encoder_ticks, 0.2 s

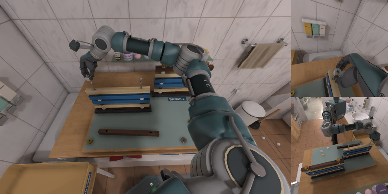R joints 89 39 -80 89 83 -58 37, 635 -35 1166, -10 31 -95, 94 33 1, 21, tips 16 30 124, 24 66 125, 6 65 125, -10 43 56, -22 42 51. Torso joints 800. Base. Head -32 50. Camera 120 -45 1518, 55 -34 -76, -53 -85 0
3058,2497,1134,3059,2997,1390,2472,21,16,30,124,24,66,125,6,65,125,-10,43,56,-22,42,51,800,0,0,2048,1684,2612

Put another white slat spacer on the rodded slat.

3043,2500,1131,3063,2986,1403,2473,6,18,43,120,23,58,123,6,60,123,-10,43,56,-21,41,51,800,0,0,2048,1684,2612
